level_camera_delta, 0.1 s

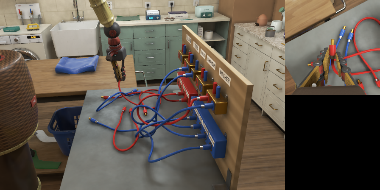R -138 541 1351, 7 98 20, 94 0 -35, 16. Base. Camera 664, -2 44 90, 100 4 0

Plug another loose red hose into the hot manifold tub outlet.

R530496498501536499484 B500500500
